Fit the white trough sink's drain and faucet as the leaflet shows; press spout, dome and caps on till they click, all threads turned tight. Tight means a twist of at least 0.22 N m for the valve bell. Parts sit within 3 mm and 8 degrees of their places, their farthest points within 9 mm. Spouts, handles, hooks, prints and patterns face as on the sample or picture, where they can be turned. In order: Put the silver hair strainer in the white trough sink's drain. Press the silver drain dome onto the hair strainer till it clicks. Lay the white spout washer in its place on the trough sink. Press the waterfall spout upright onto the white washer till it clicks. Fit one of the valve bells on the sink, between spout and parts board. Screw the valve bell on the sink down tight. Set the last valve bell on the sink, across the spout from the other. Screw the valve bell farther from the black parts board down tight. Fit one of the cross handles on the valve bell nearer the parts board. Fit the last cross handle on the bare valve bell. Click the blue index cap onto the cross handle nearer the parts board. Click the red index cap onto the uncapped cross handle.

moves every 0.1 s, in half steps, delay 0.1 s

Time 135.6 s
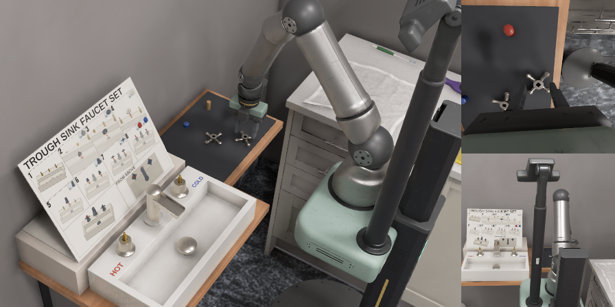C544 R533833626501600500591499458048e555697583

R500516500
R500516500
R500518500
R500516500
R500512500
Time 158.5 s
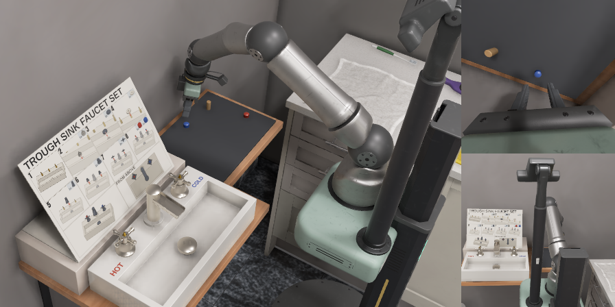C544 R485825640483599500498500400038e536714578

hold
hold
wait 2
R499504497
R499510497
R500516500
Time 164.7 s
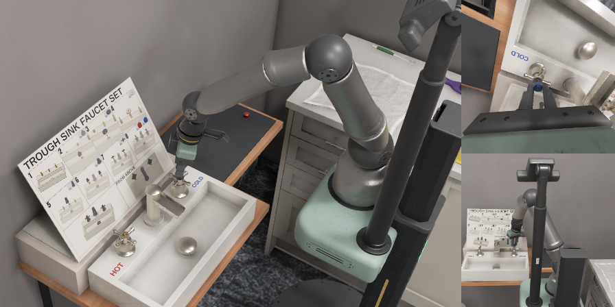C544 R485802549482598500497500400018e563688527

R499514502
R500516500
R501516498
R500514500
R500514500
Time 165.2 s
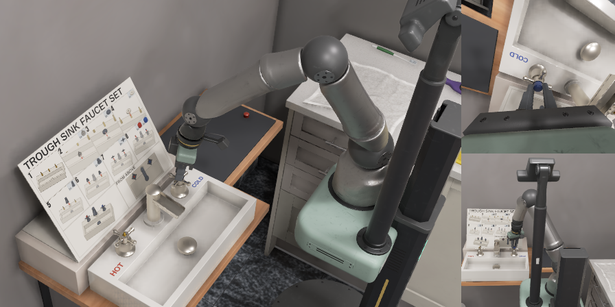C544 R485805549482598500497500400018e561689527

hold
hold
R500508500
R500502500501500498518
R500500500
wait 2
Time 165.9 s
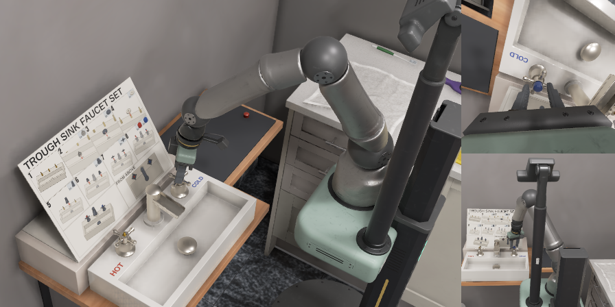C544 R485805549482598500498500400036e561689527

hold
hold
R500486500
R502472504e517490499
R512462525e525484509
R522462550499500497503e527480525
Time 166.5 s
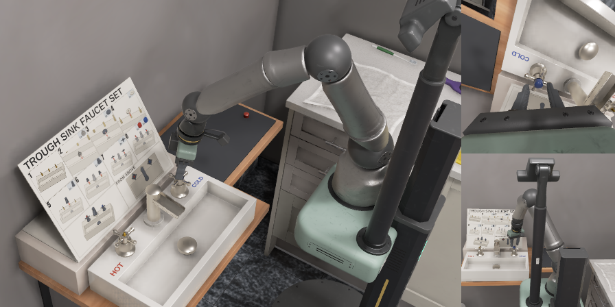C544 R485801550482598501497500400036e563688527

R535482575499500497503e513484535
R542508589501500496500e499492538
R543522595501500496500e489498538
R543522595499500494500
R544522593499500494500
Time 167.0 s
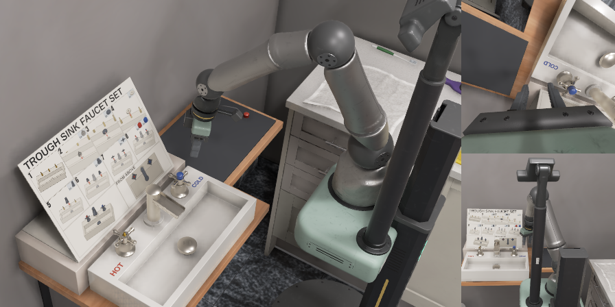C544 R495800572486599500497500400039e565685536

R544522593501500496500
R545522596501500496500
R545522596501500496500
R543524595501500496500e474516540
R543522595501500496500
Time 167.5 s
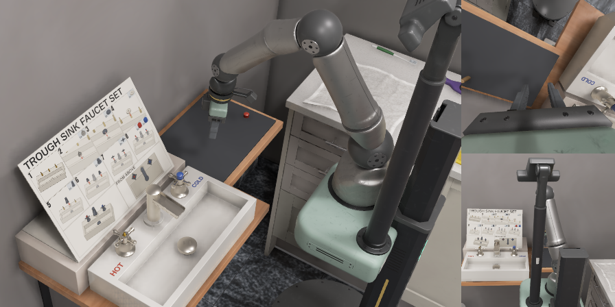C544 R507806598490599500498499400039e560687549

R544522593502500494500
R543522595
R544522593501500496500
R545520596501500496500e476526556
R543522595501500496500
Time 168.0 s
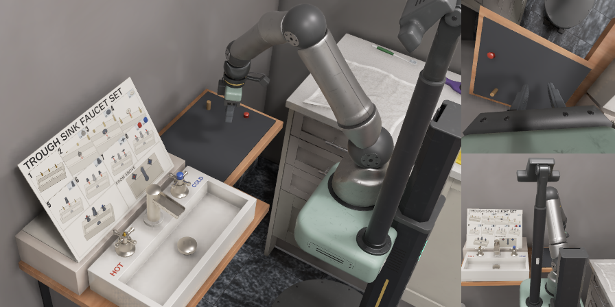C544 R520812624494600500498500400039e554692563

R544522593501500496500
R546522594501500496500
R543524592501500496500
R535534578501500496500
R527544558e483542548
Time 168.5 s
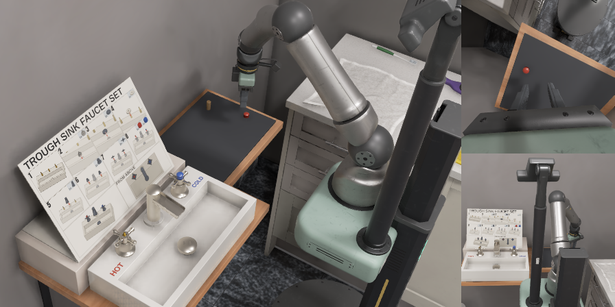C544 R531819650499600500498500400039e549701581

R515542531
R506532513
R502516504
hold
hold
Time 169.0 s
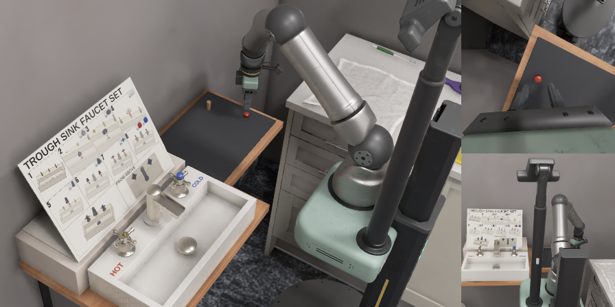C544 R534827656499600500498500400039e547708590

R498500499
hold
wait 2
R500506500
R500512500501500498500
R502514501
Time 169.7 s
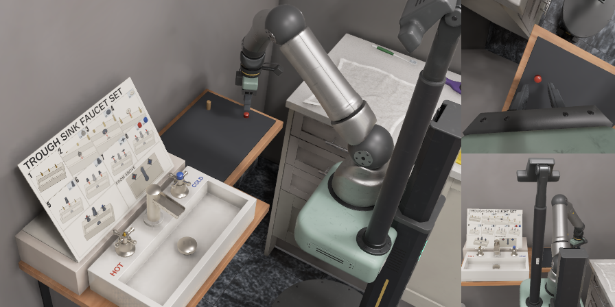C544 R534828656499600500498500400039e546708590

R502516501
R502518501500502500500
R500518500
R501516498
R503516499
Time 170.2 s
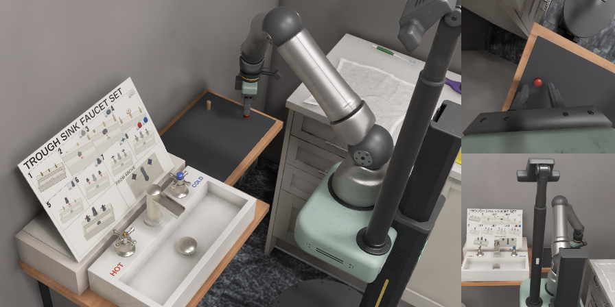C544 R535833656500600500497500400039e545711591

R500516500
R500518500
R500518500
R500516500
R500514500
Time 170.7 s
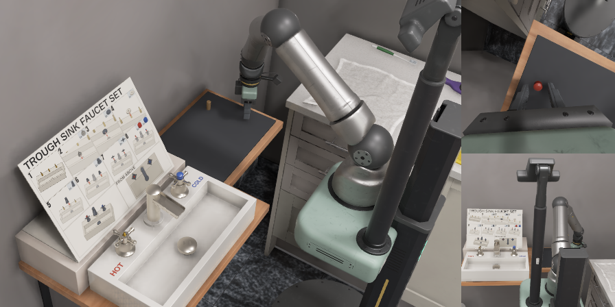C544 R535838656500600500497500400039e544713593

R500512500
hold
R500502500
R500500500500500500461
hold
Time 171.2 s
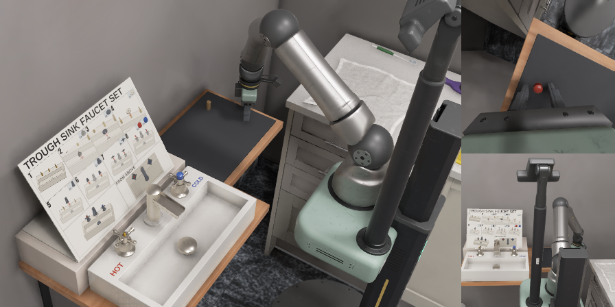C544 R535840656500600500497500400037e544715595

hold
hold
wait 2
R500486500
R499470497
R492450483
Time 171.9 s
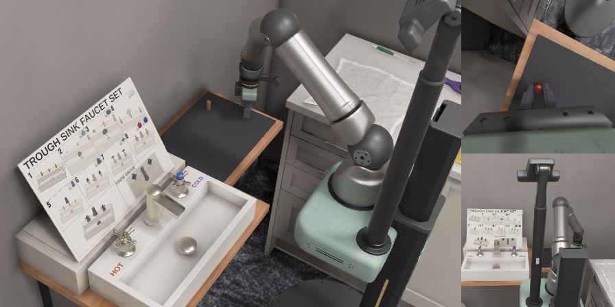C544 R535837656500600500497500400018e544714594

R483438467e502462449
R470444443
R460458422
R456466414
R455468411
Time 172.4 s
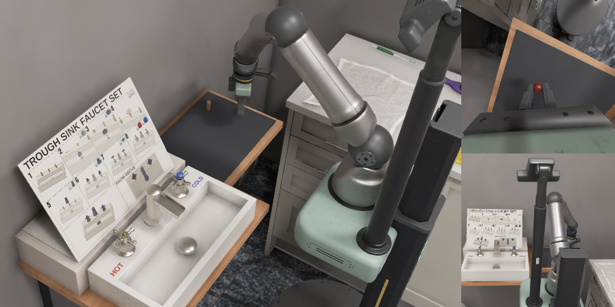C544 R527824642500600501497501400018e546704580

R455470411
R455470411e505478429
R454470413e506480428
R455470411
R454468413
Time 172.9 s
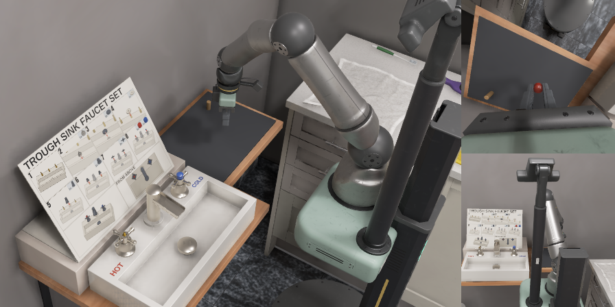C544 R515815617500600500497501400018e548696560

R455470411
R455470411
R455470411e514490445
R454470413
R454470413
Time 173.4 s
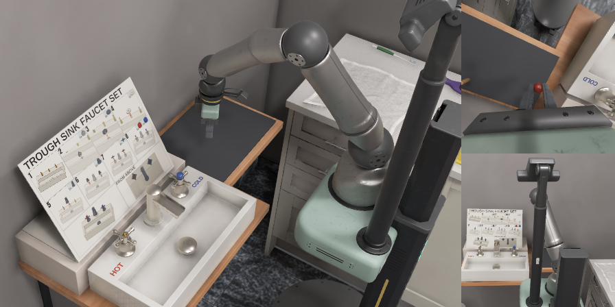C544 R503807593500600500497500400018e553692545

R456468414
R455468411
R455470411e508504458
R455470411e505508456
R455470411
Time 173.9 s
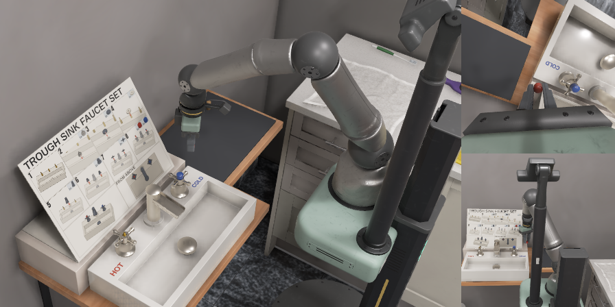C544 R490798568500600500497500400018e557690533

R454470413
R454470413
R455470411
R455470411
R454472413e488522464
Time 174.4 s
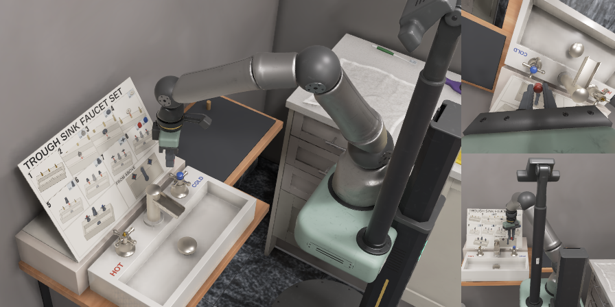C544 R478789544500600500497500400018e557693523

R453476410
R455484408
R453494410
R452504409
R453514407e465552463
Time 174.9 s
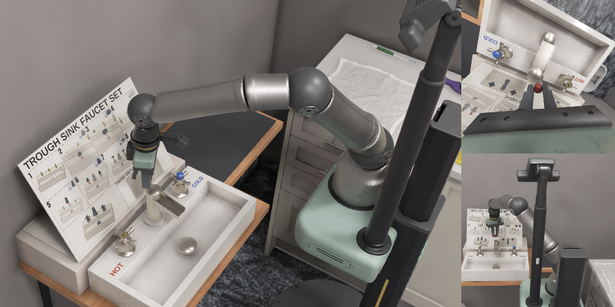C544 R465785519500600501497501400018e553700514

R455524411e464556464
R460534422e464554472
R467540438e468552477
R479546463
R493546486
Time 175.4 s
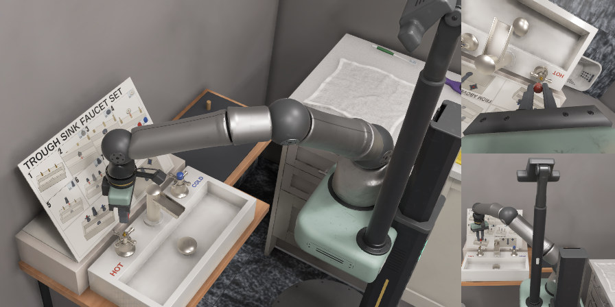C544 R455793498501600500497500400018e543715505

R499534497
R500522500
R500512500
hold
hold
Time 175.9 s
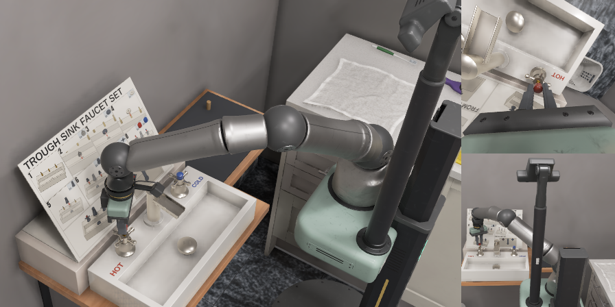C544 R454800497500600500497500400018e541719504

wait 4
R502508501
R502516501
R500520500
R500516500
R500514500
R500514500
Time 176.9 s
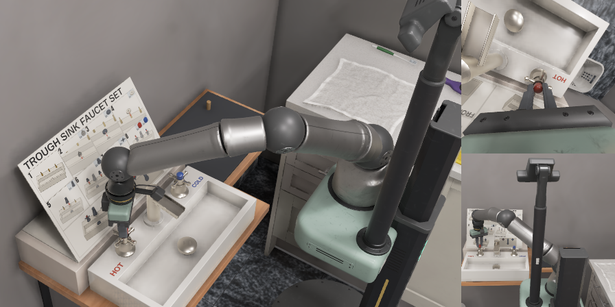C544 R454804497500600500497500400018e541720503

R500516500501500498500
R500514500
hold
R500514500
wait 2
R500508500
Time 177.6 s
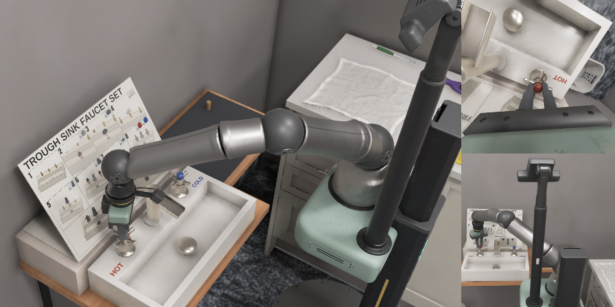C544 R454806497500600501497501400018e540721503

R500502500498500499518
R500500500
hold
hold
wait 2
R500490500
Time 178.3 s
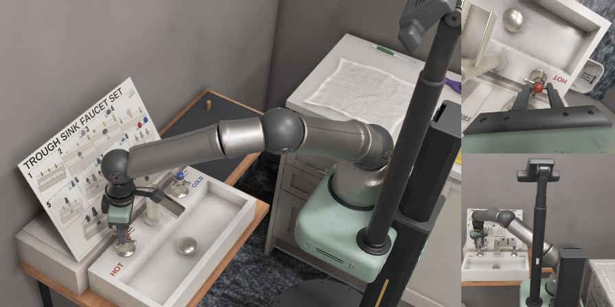C544 R454806497501600500497500400036e540721504

R502478501
R503458499
R509446494
R528444482
R547450471e548460481
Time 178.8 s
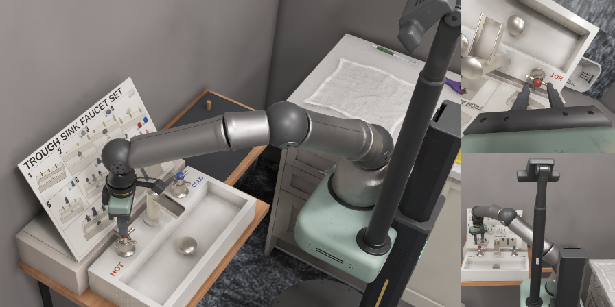C544 R456796496501600500497500400036e542717505

R555462467
R552478467
R539488477
R523492486
R510496495
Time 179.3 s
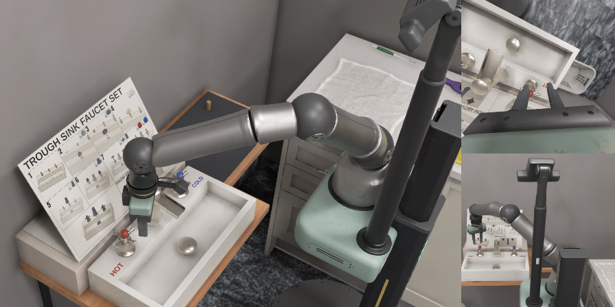C544 R468788489501600500497500400036e554707501

R504500498
hold
hold
hold
hold
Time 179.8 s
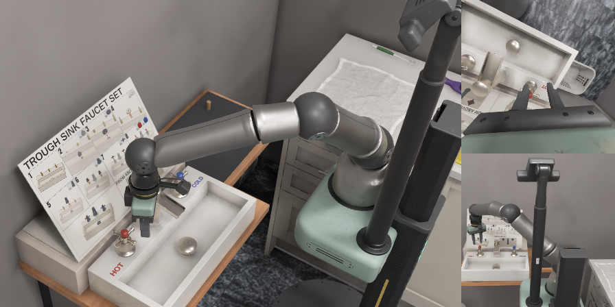C544 R469788488501600500497500400036e556706501

hold
hold
hold
hold
hold
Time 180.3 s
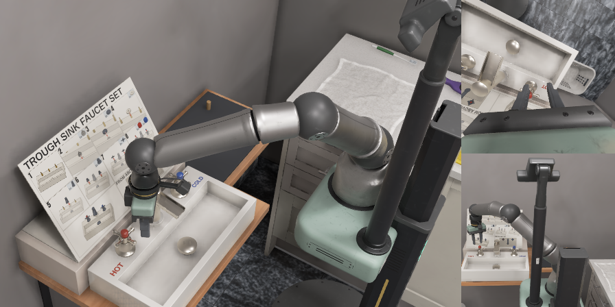C544 R469788488501600500497500400036e555706501

done
